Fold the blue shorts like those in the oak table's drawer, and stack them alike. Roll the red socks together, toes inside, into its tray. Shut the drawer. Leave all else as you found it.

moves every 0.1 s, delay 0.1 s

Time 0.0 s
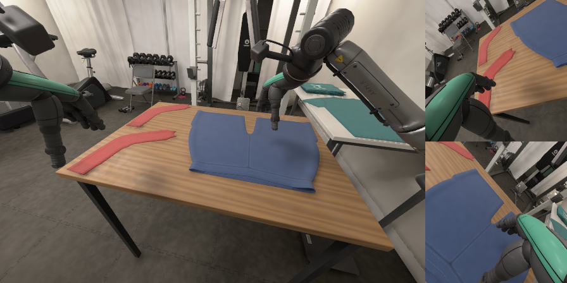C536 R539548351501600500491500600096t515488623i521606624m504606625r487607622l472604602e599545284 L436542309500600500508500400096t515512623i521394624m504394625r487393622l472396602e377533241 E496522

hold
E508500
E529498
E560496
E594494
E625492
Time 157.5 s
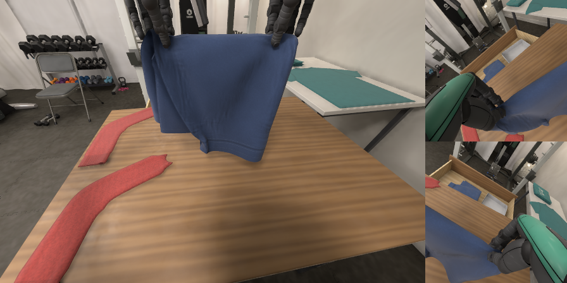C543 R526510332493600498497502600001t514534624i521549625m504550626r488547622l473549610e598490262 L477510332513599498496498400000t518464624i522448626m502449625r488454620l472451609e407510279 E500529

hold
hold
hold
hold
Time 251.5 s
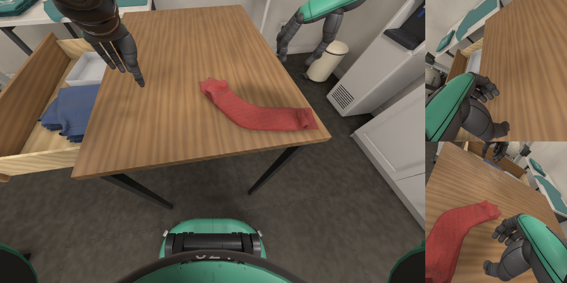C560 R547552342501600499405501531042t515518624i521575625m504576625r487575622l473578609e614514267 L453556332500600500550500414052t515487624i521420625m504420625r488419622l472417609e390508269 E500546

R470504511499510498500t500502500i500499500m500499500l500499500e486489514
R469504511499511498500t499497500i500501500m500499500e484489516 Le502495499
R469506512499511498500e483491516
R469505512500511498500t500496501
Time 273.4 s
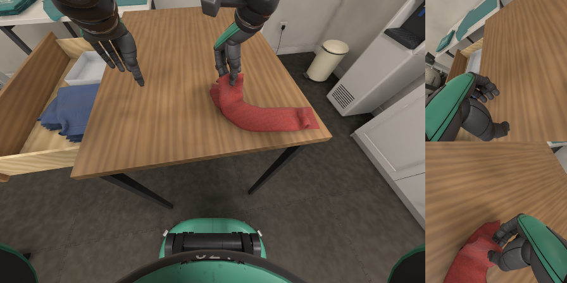C560 R509567339517596477444529577008t515537624i521560625m504559625r487554621l473556609e588505287 L453556332500600500550500414052t515487624i521420625m504420625r488419622l472417609e391506269 E500546

hold
R500499500
hold
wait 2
R500501501501501501500t500504499i500498500m500498500
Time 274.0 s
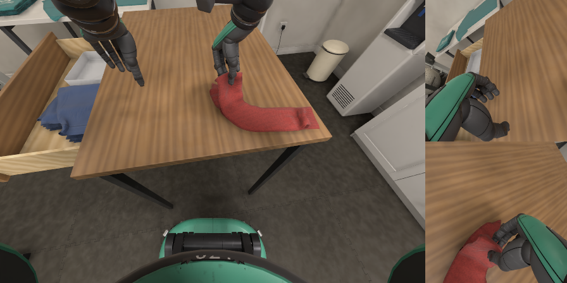C560 R509567339518595475444531577008t515537624i521560625m504559625r487554621l473556609e587505287 L453556332500600500550500414052t515487624i521420625m504420625r488419622l472417609e391506269 E500546

R500502503502503501500t502516494i500491497m500495498
R500504504504506502500t504530486i499484494m500491497
R499506505505508503500t505536478i499479490m500489495r500499500l500499500
R499507505506509503500
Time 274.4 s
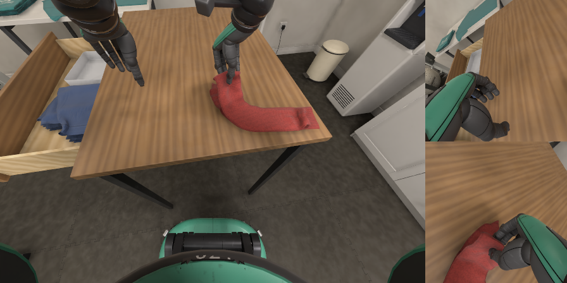C560 R509569341513597479450525583000t514542623i519558625m503557625r487554621l473556610e588505287 L453556332500600500550500414052t515487624i521420625m504420625r488419622l472417609e391506269 E500546

R499508506506509503500t506535479
R499508506507509503500t507535479m501489495
R499509505507510503500r500499500l500499500
R499509504507510503500t507535479i502478491
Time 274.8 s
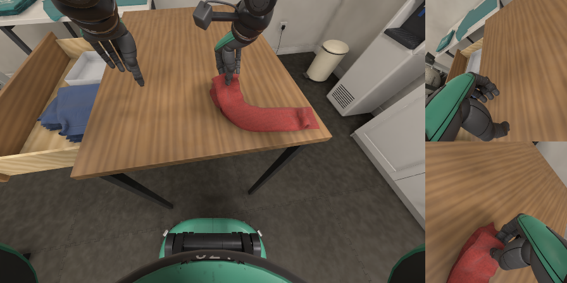C560 R508573344506599487461515591000t513543622i518559625m503557625r487553621l473555610e589505286 L453556332500600500550500414052t515487624i521420625m504420625r488419622l472417609e391506269 E500546

R499509504506509503500e499496499
R499510505507509503500i500477490m502488495e498497500
R499509504508508502500t506532480r500499500l500499500
R500513503507507502500m502487494
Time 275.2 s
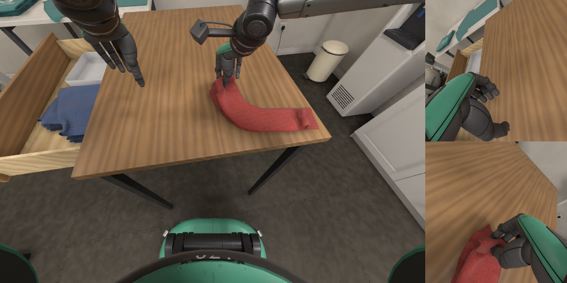C560 R507577346501600496471504596000t513547621i521558625m503558626r487552621l473554610e589505287 L453556333500600500550500414052t515487624i521420625m504420625r488419622l472417609e391506269 E500546

R500514502506506501500
R500515501
R499514500
R500509500
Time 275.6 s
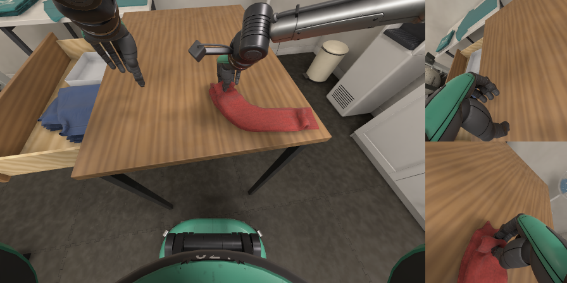C560 R507583347500600500475500597000t513547621i520558625m503558626r487552621l473553609e588507288 L453556333500600500550500414052t515487624i521420625m504420625r488419622l472417609e391506269 E500546

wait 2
Ri500477489
hold
R500501500
R499501501500498501500
R497500502500496501500
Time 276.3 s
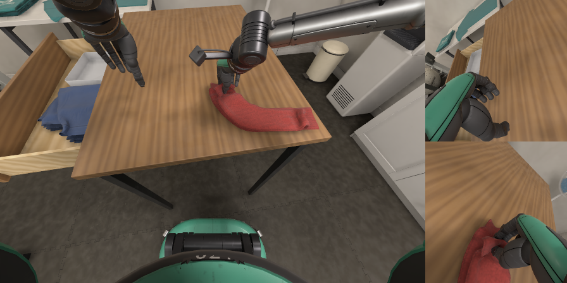C560 R507583347500600500474500597000t513547621i519558625m504558626r487552621l473553609e588508288 L453556333500600500550500414052t515487624i521420625m504420625r488419622l472417609e391506269 E500546

R495500504500494500500
R494501505500493500500
R494501505500492500500
R495500504500492500500
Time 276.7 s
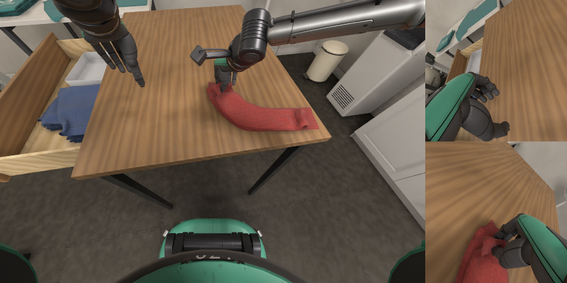C560 R505583349500600500464500593000t513547621i519558625m504558626r487552621l473553609e588509289 L453556333500600500550500414052t515487624i521420625m504420625r488419622l472417609e391506269 E500546

R494500504500492500500e496500502
R494500505500492500500e496500502
R494500505500492500500e496500502
R494501505500492501500t508531481
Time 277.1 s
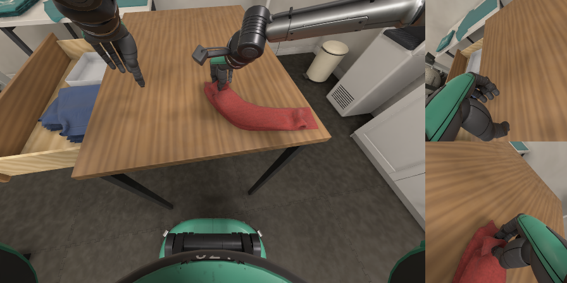C560 R503583350500600500455500589000t513548621i519559625m504558626r487552621l473553609e586509289 L453556333500600500550500414052t515487624i521420625m504420625r488419622l472417609e391506269 E500546

R494500505500492501500
R494501505500492500500
R494501505500492500500
R495501504500493500500
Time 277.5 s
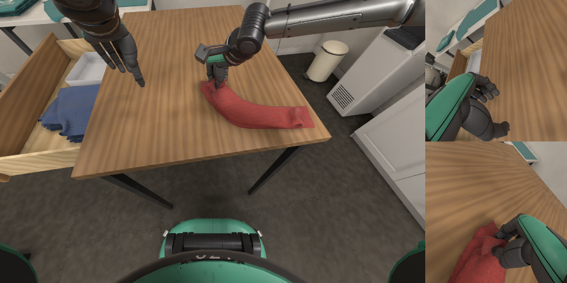C560 R500583352500600500446500584000t513548621i519559625m504559626r487552621l473553609e585510290 L453556333500600501550500414052t515487624i521420625m504420625r488419622l472417609e391506269 E500546

R496501503500495500500
R498501502500497500500
hold
hold
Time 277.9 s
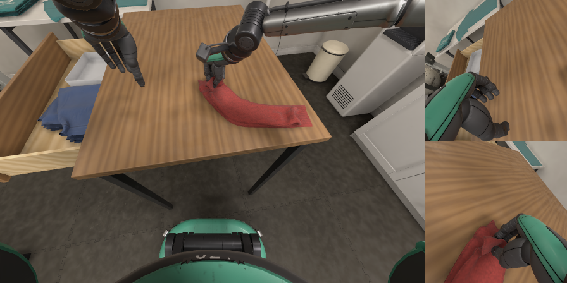C560 R499583353500600500441500581000t513548621i519559625m504559626r487552621l473553609e584511291 L453556333500600501550500414052t515487624i521420625m504420625r488419622l472417609e391506269 E500546

hold
R500497499498500499500
R499493498496500497500
R498489497494500496500
R498486497493500496500
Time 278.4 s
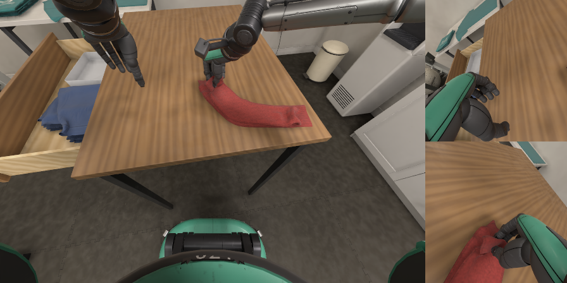C560 R499581352504600495442506581000t513548621i519559625m504559626r487552621l473553609e583510291 L453556332500600500550500414052t515487624i521420625m504420625r488419622l472417609e391506269 E500546

R498485497493499495500e489492502
R498485496493499495500e488491502
R498487497494500495500
R499490497495500496500
